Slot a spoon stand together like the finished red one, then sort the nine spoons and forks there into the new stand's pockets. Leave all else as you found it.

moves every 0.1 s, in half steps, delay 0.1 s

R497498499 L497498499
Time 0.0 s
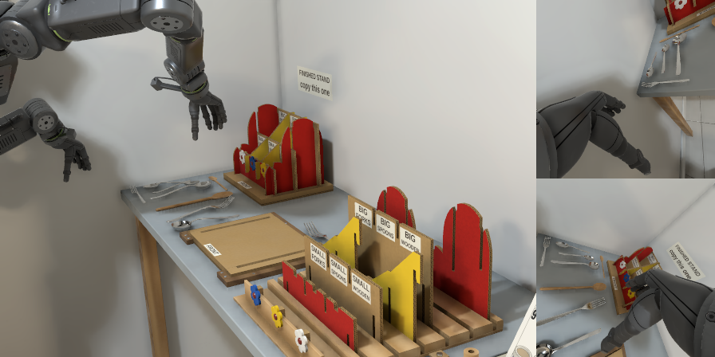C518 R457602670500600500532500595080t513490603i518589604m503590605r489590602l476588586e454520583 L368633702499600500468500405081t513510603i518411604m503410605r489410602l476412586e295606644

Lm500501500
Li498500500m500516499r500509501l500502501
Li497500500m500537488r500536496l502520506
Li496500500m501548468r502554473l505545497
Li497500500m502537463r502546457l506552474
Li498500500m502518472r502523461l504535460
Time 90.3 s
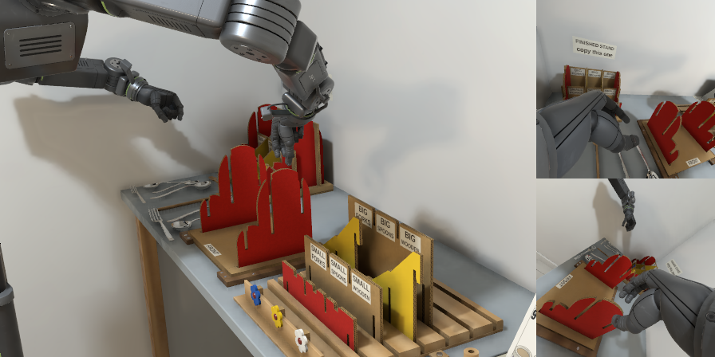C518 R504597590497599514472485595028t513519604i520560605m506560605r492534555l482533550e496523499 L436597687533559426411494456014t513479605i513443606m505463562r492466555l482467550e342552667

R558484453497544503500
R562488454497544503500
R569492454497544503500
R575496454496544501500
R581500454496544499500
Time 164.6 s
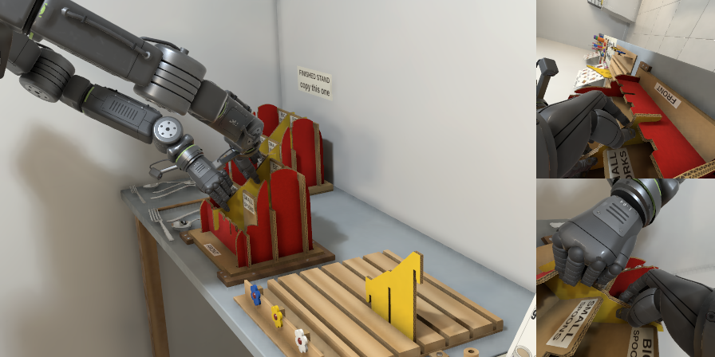C518 R486622631537589527458490590000t511530604i519542605m503544604r492536547l481535543e458548538 L470634622549585520458502591000t512468604i514456605m505462553r491465547l482465543e376559643

hold
Rm501491496
Rm498497499
hold
hold
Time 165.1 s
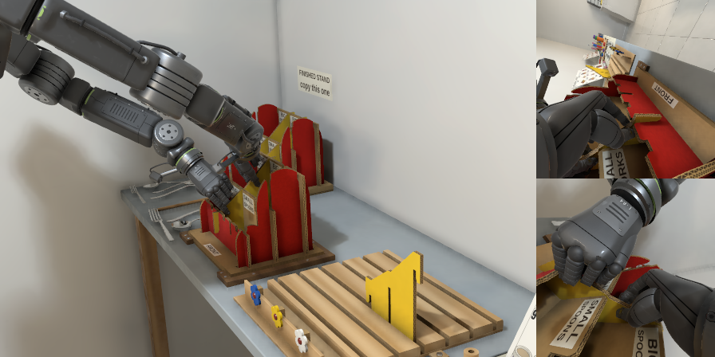C518 R486623631537589527458490590000t511531604i519543605m507544605r492536547l481535543e457549539 L470635622549585520458502591000t512468604i514456605m505462553r491465547l482465543e377560641

Rm498493497
hold
Rt505528486m499492496
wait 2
R497500499t503515494i497489495m499496498 L498500501t502486495i503516493r500499500
R497498499t499500500i500499500m499500500 Lt500499500i500501500r500500499
Rt500499500i500501500m500501500 Lt500501500i500499500r500501500
Rt500499500i501502500m500502500 Lt500501500i500499500r500501500
Rt500499500i501504500m500502500 Lt500502499i500499499
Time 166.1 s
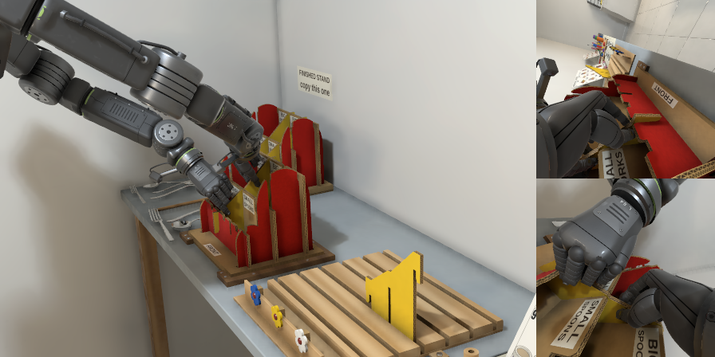C518 R486623630537589527458490590003t510529604i519544606m505545605r492536547l481535543e457549539 L470635622549585520458502591000t512469604i513454606m505462553r491465547l482465543e377560641

Rt500498500i500503500m500503500 Lt501503500i500498499r500499500
Rt501492500i500511499m500509500r500498502l500499503 L497496499t501510500i499490499m500501503r500500502l500500501
R496494499t502489500i500512499m500512500r500497503 Lt501510501i499486499r500500504l501502504
Rt502492500r500499505l501498505 Lt500506501i499490500m500501506r500501504l500501503
Ri500506500r500500503l500500503 L497496499i500496500m500500504
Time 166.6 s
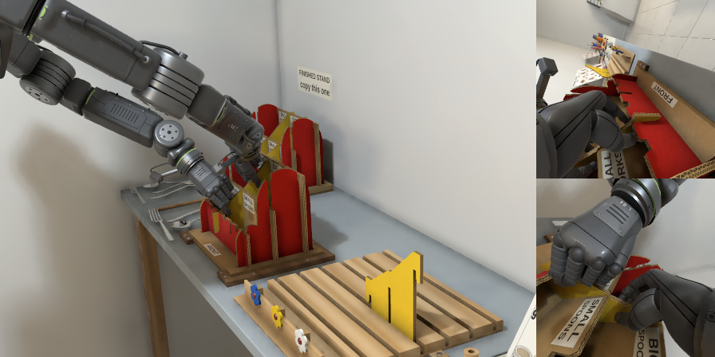C518 R486623630537589527458490590014t511525604i519551605m506551605r492535548l481534544e457549538 L470636623548585520458502591007t513475604i513449605m505463554r491465548l481465544e377560641

Rr500500502 L497494499m500500505r500500504l500500501
Rm500501500r500500502l500500501 Lm500500504r500500504l500500502
Rl500500501
Rr500500502
Rr500500502l501500501 Lr500500501l501500501
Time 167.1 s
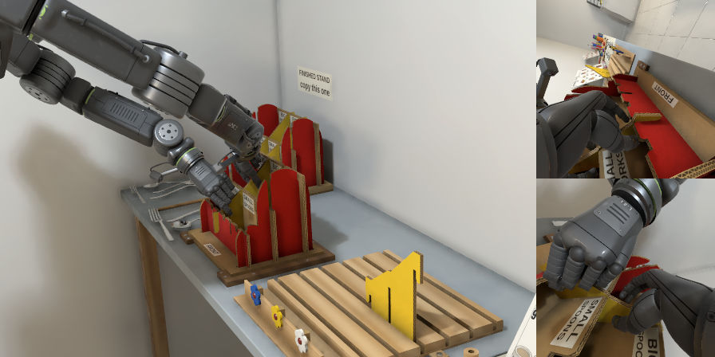C518 R486623631537589527458490590028t512518604i519559605m506560605r492534554l481534548e457549538 L470635623548585521458502591014t513479605i513441605m505464562r491466555l481466548e377560642

Rr500500502l501499502
R492482496 L492484496502500499500e500486519
R484454491e538450481 L484458491504500501500l500500501e496464550
R481434475500504500500e557422464 L476442485506498500500e491454562
R480430452501510504500e553428438 L473444484e486462553
R480432435502516506500 L476452485504498501500e484478535
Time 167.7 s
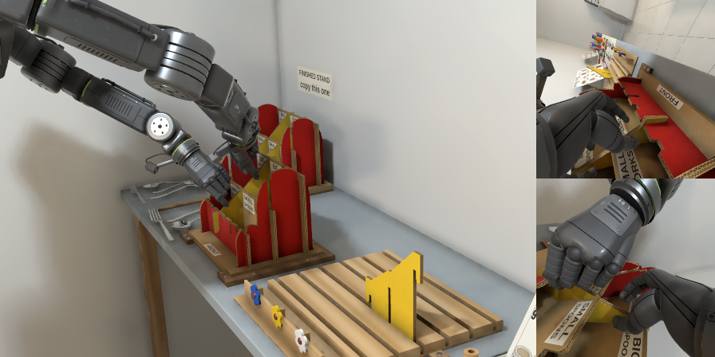C518 R485617629538589527458490590028t512519604i519559605m506560605r492534555l482533550e463542535 L468630622548584523458499591014t513479605i513441605m505464562r491466556l482467549e376555648

R488436415504524507500 L484468489e490490520
R499440397505532509500
R514446384504538507500
R521454379504540507500
R525462380502542506500 L498498501
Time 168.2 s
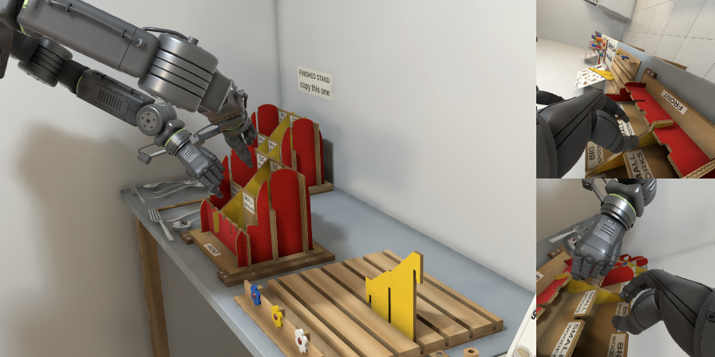C518 R484603608537590521480486597028t512519604i519559605m506560605r492534555l482533550e466540510 L465624620548584526457497590014t513479605i513441605m505464562r491466556l482467549e373552653

R529470378500544506500
R533476379499544504500
R537482378497544503500
R540490379497544503500
R543496382496544501500
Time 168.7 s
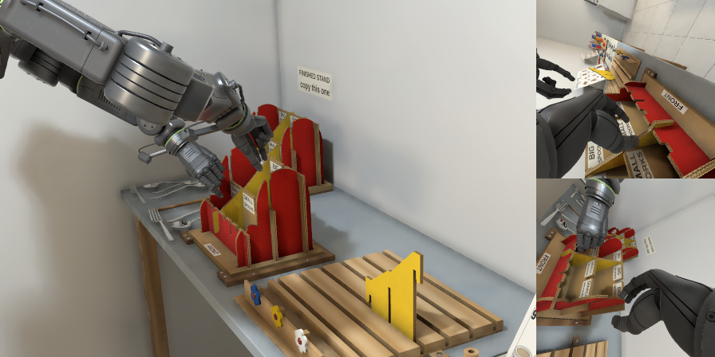C518 R491597583538592510510485598028t512519604i519559605m506560605r492534555l482533550e459539486 L465623620548584525457497590014t513479605i513441605m505464562r491466556l482467549e373552653

R548502385494544502500
R555504389494544500500
R561508393494544500500
R567510397493542498500
R572516400493542498500e496484487
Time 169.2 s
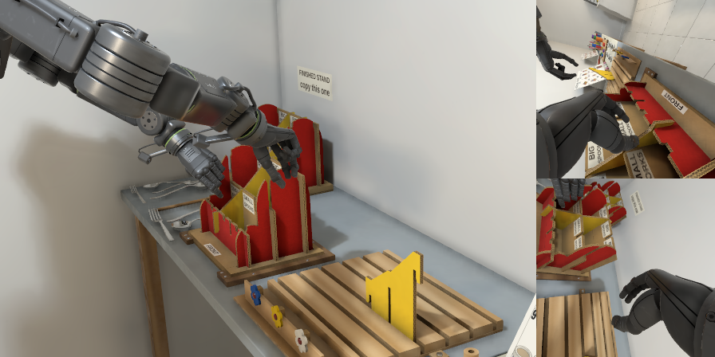C518 R505598555537592493545489589028t512519604i519559605m506560605r492534555l482533550e454533473 L465623620548584525457497590014t513479605i513441605m505464562r491466556l482467549e373552653

R578518404493542498500
R584522411492542496500
R588524418492540496500
R590526421492538494500
R592526423492538494500
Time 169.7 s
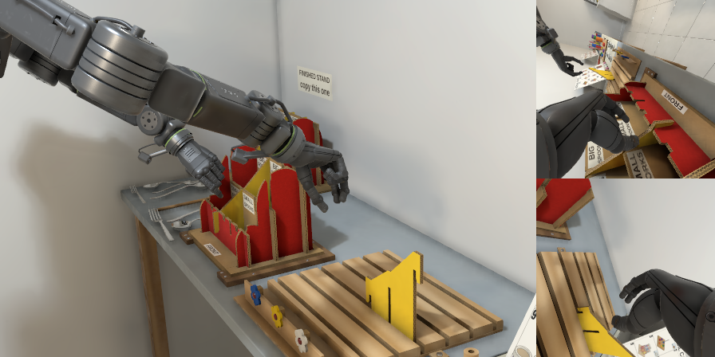C518 R524603534534591476570492571028t512519604i519559605m506560605r492534555l482533550e453532471 L465624620548584526457497590014t513479605i513441605m505464562r491466556l482467549e373552653

R593528424492538494500
R589532426492536494500
R572544438494528496500
R550552456496520495500
R526540477
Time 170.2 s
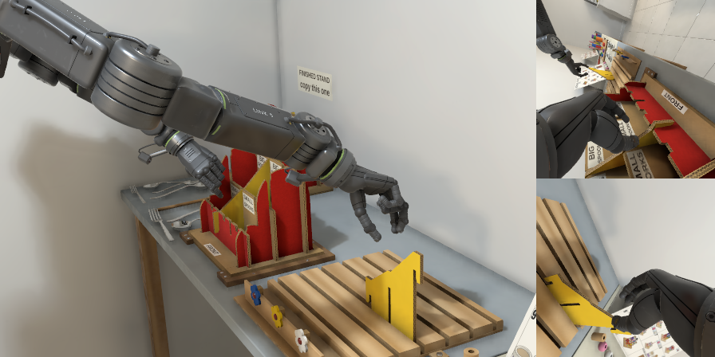C518 R542610518529589464585493552028t512519604i519559605m506560605r492534555l482533550e456539480 L466624620548584526457497590014t513479605i513441605m505464562r491466556l482467549e373552653

R508520491
hold
hold
hold
hold
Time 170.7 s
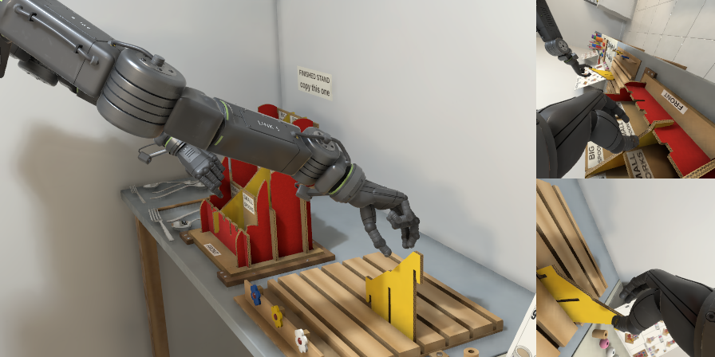C518 R545615515529588462587492548028t512519604i519559605m506560605r492534555l482533550e456542485 L465623620548584525457497590014t513479605i513441605m505464562r491466556l482467549e373552653

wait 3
R499498503 L496500499
hold
hold
R496496501
hold
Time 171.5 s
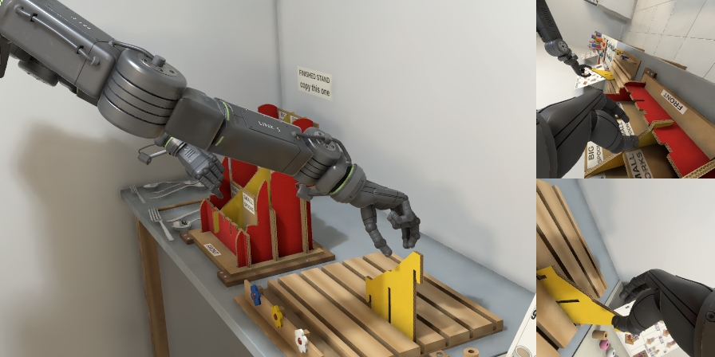C518 R546615516529588462587492548028t512519604i519559605m506560605r492534555l482533550e456543485 L465624620548584525457497590014t513479605i513441605m505464562r491466556l482467549e373552653

hold
R499512496
R500526494
R502538493
R504538492t500502500i500498500m500498500
R504536492t500504500i500496500m500495500
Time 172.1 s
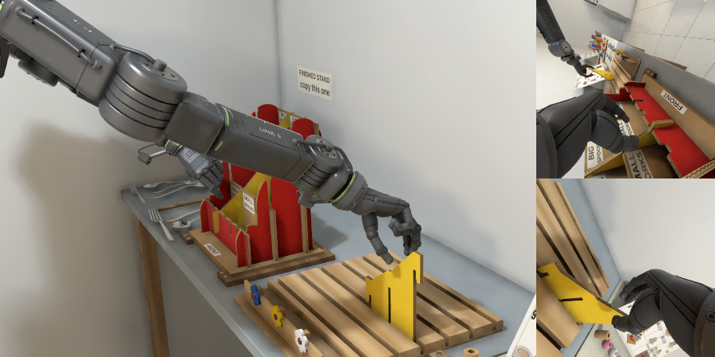C518 R546619515529588462587492548028t512519604i519559605m506560605r492534555l482533550e456545488 L465624620548584525457497590014t513479605i513441605m505464562r491466556l482467549e373552653

R502530493t500504500
R498520494t500504500i500496500m500495500
Rt500503500i500496500m500495500
Rt500503500i500496500m500495500
Rt500503500i500496500m500495500
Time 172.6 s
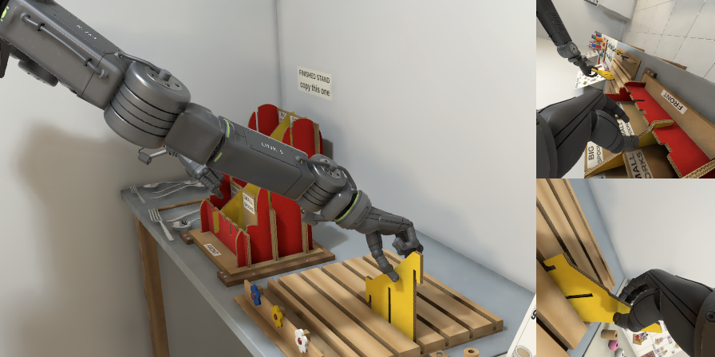C518 R547626513529588462587492548018t513523604i519554605m506553605r492534555l482533550e456548493 L465624620548584525457497590014t513479605i513441605m505464562r491466556l482467549e373552653

Rt500503500i500496500m500495500
Rt500504500i500496500m500495500
Rt500504500i500496500m500495500
Rt500504500i500495500m500495500
Rt500504500i500495500m500496500
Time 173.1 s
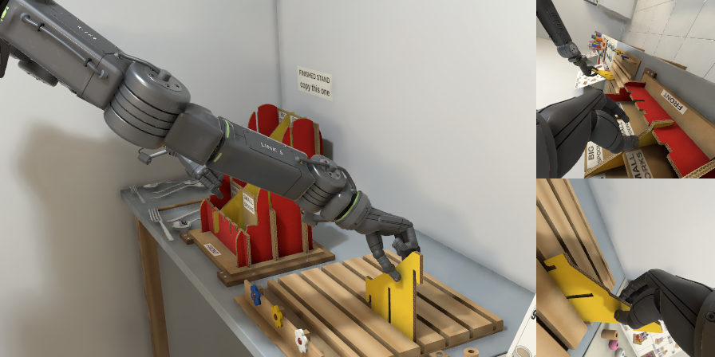C518 R547626513529588462587492548006t513528604i519548605m506546605r492534555l482533550e456548493 L465624620548584525457497590014t513479605i513441605m505464562r491466556l482467549e373552653

Rt500499500i500495500m500500499
Rt500506498i500498499m499496498
Rt502518493i498493496m499491495r500500498l500500498
Rt504529487i497489494m498487493
Rt504530485i497487494m498486492r500500497l501500498
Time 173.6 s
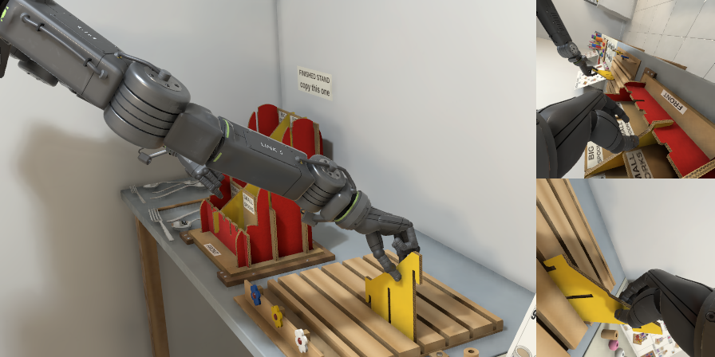C518 R547626513529588462587492548002t513529604i520544605m505543605r492534555l482533550e456548493 L465624620548584525457497590014t513479605i513441605m505464562r491466556l482467549e373552653

Rl501500498
R498492501i498487494m497485492r500500498 L495496497
R498476501m497485491r500500498l500500498 L482480483501504502500
R495454504r500500498l500500498e507472470 L467464465499508503500
R486432520500490500500 L463444445499510503500
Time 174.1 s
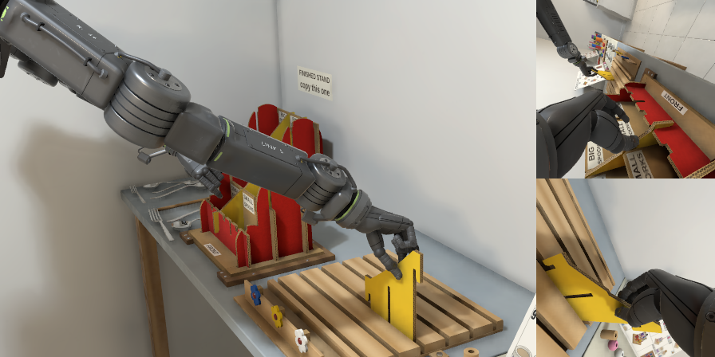C518 R547625513529588462587492548000t514531604i524543605m505543605r492534552l483533547e456548492 L465623619548584525457497590014t513479605i513441605m505464562r491466556l482467549e373552654

R473420539502476499500r500500498l500500498 L468430435499508503500
R464414556502464499500 L485422429498504501500
R459414567502458499500 L500420432497498497500
R459412573502456499500r500501498l500501499 L512426441496496495500
R460412575502456499500 L514438453496496495500
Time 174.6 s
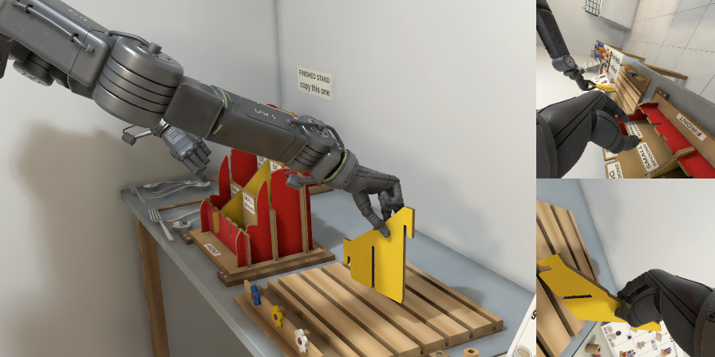C518 R543608522536588468577491563000t513530604i523543604m505543605r492534549l482533544e457537480 L460608606548585522461498592014t513479605i513441605m505464562r491466556l482467549e370552655

R460410575501454497500 L509460472
R457412573502454499500 L504480486499498496500
R457410573502454499500i493487493r499501499l500501499
R458412575502454499500
R458414575502454499500
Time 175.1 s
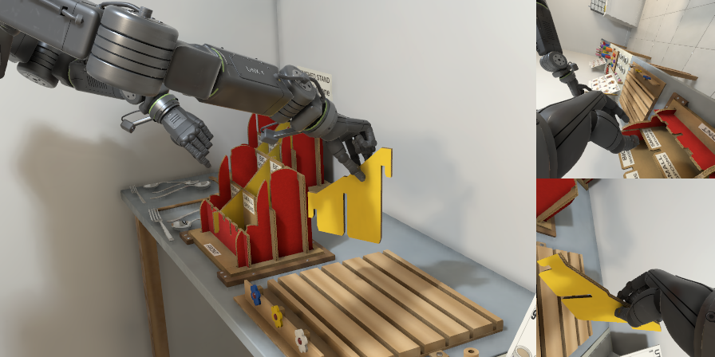C518 R535589539545588483552490585000t513530604i523543605m505543605r492535548l482534543e457526473 L463600599550584522459500591014t513479605i513441605m505464562r491466556l482467549e372553653

R457420578502454499500
R452434582502454499500
R446448586502454499500
R442462591502454499500
R439474594502454499500e522502533
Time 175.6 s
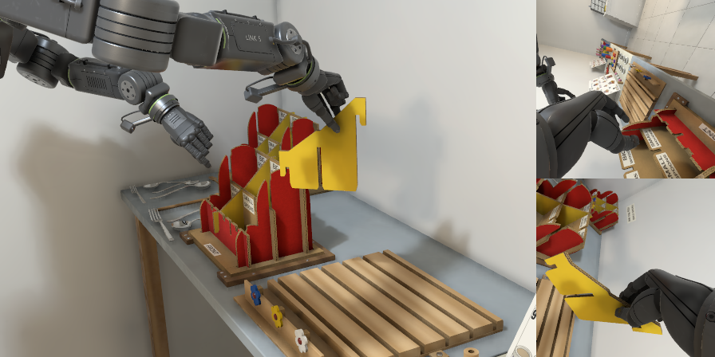C518 R525573556548588500520489597000t513531604i520544605m505543605r491535547l482535543e459520474 L463600599550584522459500591014t513479605i513441605m505464562r491466556l482467549e372553653

R436484598502454499500e524506540
R434488598500456500500
R434488598500456500500
R436488598500456500500
R434488598501456502500
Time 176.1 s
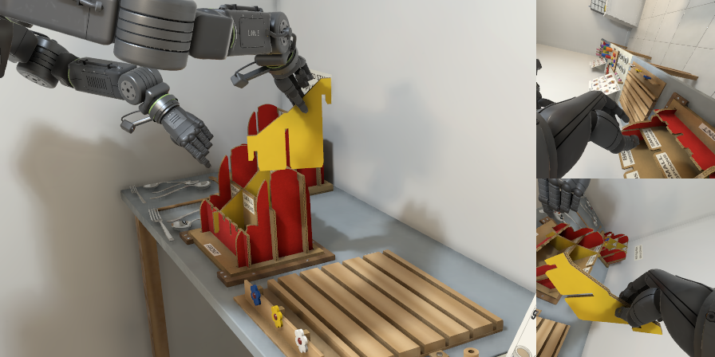C518 R511570578546587517486489598000t513531604i520544605m505543605r491535547l482535543e464522482 L463600599550584522459500591014t513479605i513441605m505464562r491466556l482467549e372553653

R434488600501458502500
R436492606501466502500
R440502609500474500500e521520588
R448524602e517520587
R458552588
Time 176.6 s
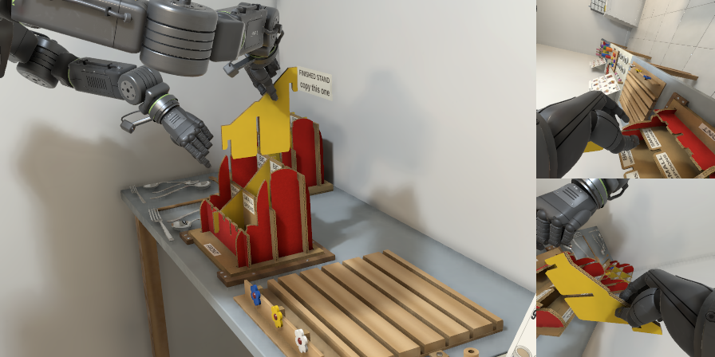C518 R498568601538588529458489590000t513531604i520544605m505543605r491535547l482535543e469526498 L463600599550584522459500591014t513479605i513441605m505464562r491466556l482467549e372553653

R475582557502498499500
R490602527
R500596506
R502576499
R502544499
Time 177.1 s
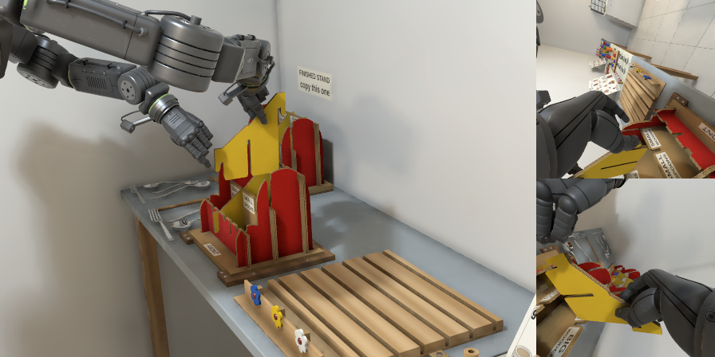C518 R493585614537588531455488589000t513531604i520544605m505543605r491535547l482535543e468535510 L463600599550584522459500591014t513479605i513441605m505464562r491466556l482467549e372553653

R500520500
hold
hold
hold
hold
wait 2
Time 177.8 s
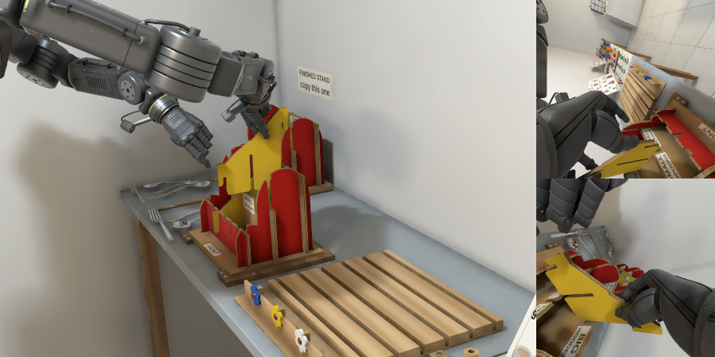C518 R493591614538587531455488589000t513531604i520544605m505543605r491535547l482535543e467538512 L463600599550584522459500591014t513479605i513441605m505464562r491466556l482467549e372553653

R496498501497498497500 L516504509
R498498501492496496500 L535508518
R498498501490494495500 L550512523
R498500501492494496500 L554512524
R496500501495496497500 L551512525
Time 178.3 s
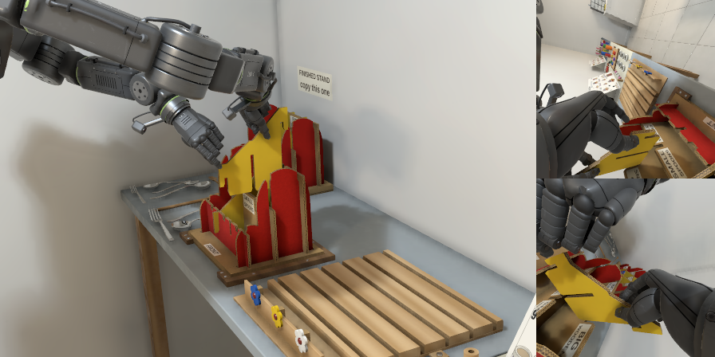C518 R494591614539588528453493588000t513531604i520544605m505543605r491535547l482535543e468537513 L469602602550584522459500591014t513479605i513441605m505464562r491466556l482467549e376552652

L543510521
L525506513
L510500505
hold
Lt500496500i500501501l501501501
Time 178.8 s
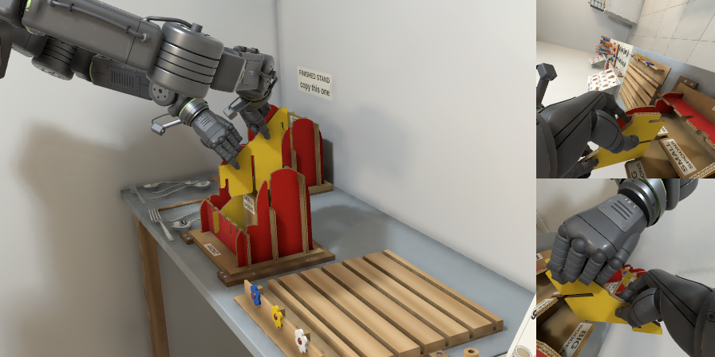C518 R494592614539588527452494588000t513531604i520544605m505543605r491535547l482535543e468537513 L477604606550584522459500591014t513479605i513441605m505464562r491466556l482467549e382549649

Lt500494500i500504501
Li500504500
Lt500495500i500507500
Lt500495500i500507500
Rt502529485i497487493r500501500 Lt500495500i500506500
Lt500495500i501507500
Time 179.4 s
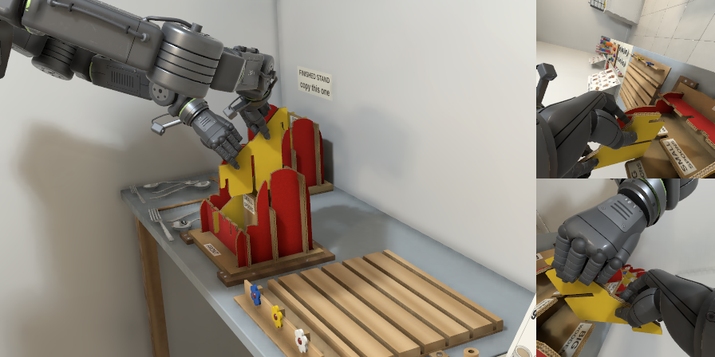C518 R494592614539588527452494588000t513531604i520544605m505543605r491535547l482535543e468537513 L477604606550584522459500591004t513472605i513448606m505464562r492466556l482467550e382549649

Lt500494500i501507500
Ri502489495 Lt500494499i501507499
Lt501488496i502512495m500500499r500500499l500500499
Lt503477489i504521489m500500497r500500497l500500498
Ri497487494 Lt504468482i506528482
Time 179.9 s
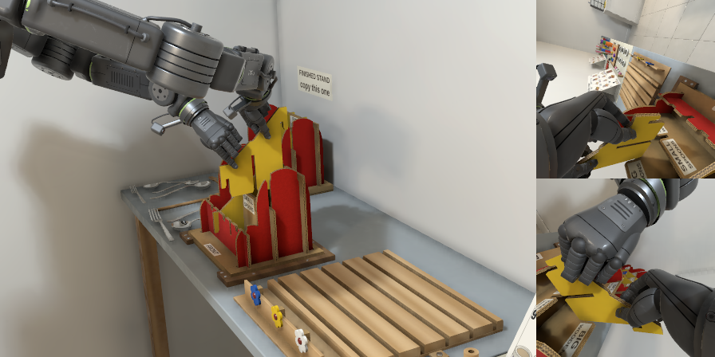C518 R494592614539588527452494588000t512531604i520544605m505543605r491536547l482535543e468536513 L477604606550584522459500591000t513469606i514455606m505464562r492466556l482467550e382549649

Lm500500497l501500498
Lt504468483i507531482m500500497r500500498l501500498
L498498501t504470484r500500498
R497500499498498501500i493487493 Lm500500497r500500498l500500498
R497506499 L498502501499498503500
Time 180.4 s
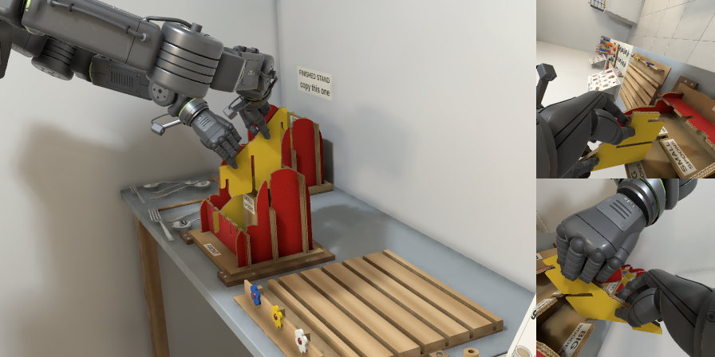C518 R494592614539588527452494588000t513530604i523543604m505543605r491536547l482535543e468537513 L477604606550584522459500591000t513465604i513454606m505463557r492466552l483467547e382549649

R498520501 L500518500i507532481m500500497r500500498l500500498
R498538501 L500536500
R498552501 L500550500
R498558501 L498556501m500499498r500499498l500499499
R497562499 L497560499
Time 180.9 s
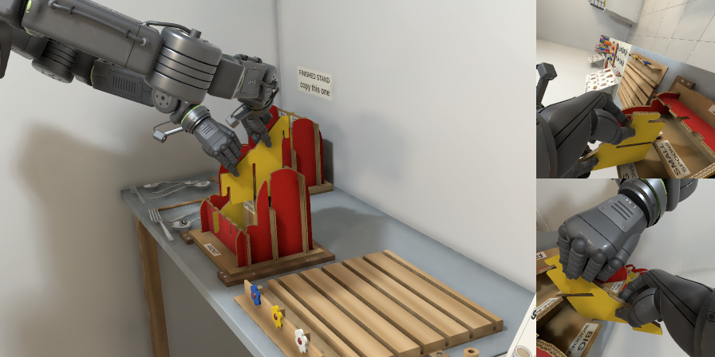C518 R494597614538588527451495587000t513530604i521543604m505543605r491536547l482535543e466539515 L477609606548585522458500591000t513466604i514454606m505463554r492467550l482467545e383550647

R497564499 L496564501
R497564499 L498562501
R497562499498500501500 L498560501r500499499l500499499
R498556501 L498554501
R496550501 L496550501
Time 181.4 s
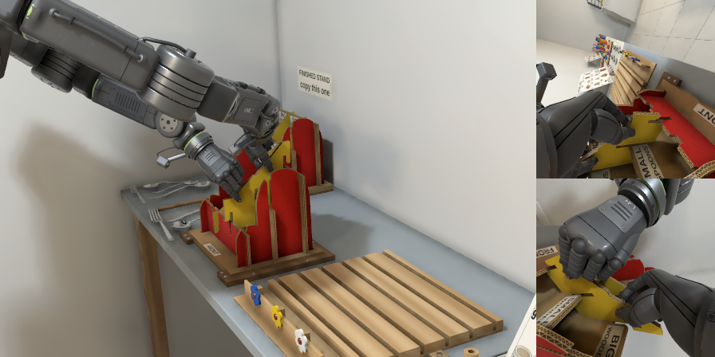C518 R494611614538588527451495587000t513530604i521543604m505543605r491536547l482535543e462546520 L477624606549585522459501591000t513466604i514454606m505462553r492466548l482466544e384554640

R496546499 L496546501
R497542499 L498540501
R497536499 L498532501
R497526499 L497524499
R497516499 L498516501
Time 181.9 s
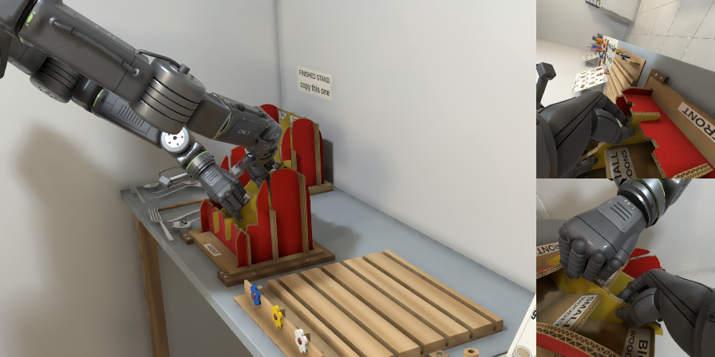C518 R494621614538589527451495587000t513530604i521543604m505543605r491536547l482535543e458552524 L477634606549585521459501591000t513466604i514454606m505462553r492465548l482465543e386558632

R497508499
hold
hold
hold
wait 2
R498500501t502516494i497493497m499493496e503494503 L498500501t501484494i503517493
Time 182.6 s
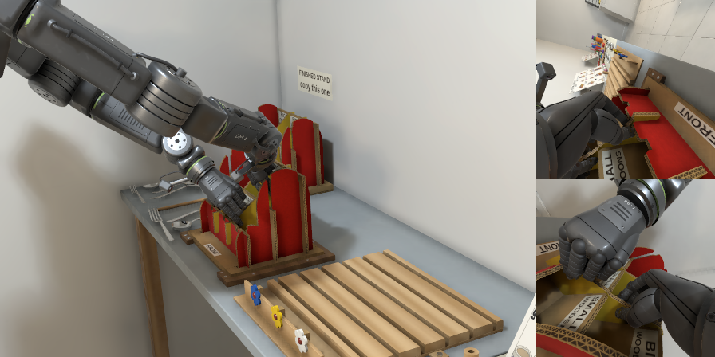C518 R494623614538589526451495587000t512530604i521543604m505543605r491536547l482535543e457553525 L477635606549585521459501591000t513466604i514454606m505462553r492465548l482465543e386559630

R498498501t500499500i500499500m500499500 Lt500501500i500501500
Ri500501500m500501500 Li500499500
Rt500499500i501502500m501502500 Lt500501500i499499500
Rt500499500i500503500m500503500 L497498499t500501499i499499499
Rt500498500i500503500m500503500 Lt500502500i499497500
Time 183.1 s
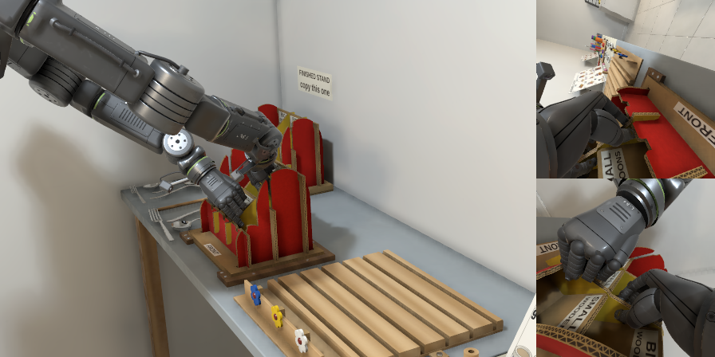C518 R494623614538589526451495587004t512528604i521545605m505545605r491536547l482535543e458552525 L477636606549585521459501591000t512469605i513453606m505462552r492465548l482465543e386559630

Rt500492500i500510500m500511500r500498502l500500502 Lt501508499i499488499m500501504r500501502l500500501
Rt500490500i500513500m500514500r500498503l500499503 Lt500512499i499485497m500500505r500501505l500501504
Rt500493500r500498506l500498505 Lt500509499i499487497m500501507
Ri499506501m500506500 Lt500504500i500495499l500501502
Rl500500503 Li500501501m500500504r500500502l500500501
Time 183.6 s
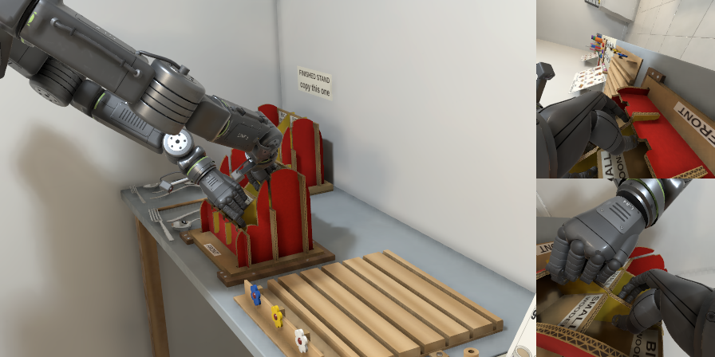C518 R494623614538589526451495587026t512519604i521557605m505558605r492534550l481534546e458552525 L477636606549585521459501591014t512479604i513441604m505463557r492466551l482466546e386559630

R492486496r500500502l501500501 L492482496502498499500m500500503r500500502l500500501
R487464492r500500502l501500501 L482458489504498501500l500500502
R480438484l501500501 L473440484504498501500r500500502l501501503
R477414476l500500501 L471436482504498501500e479482556
R480404467r500500501l500500501 L477448487504498499500e480492536
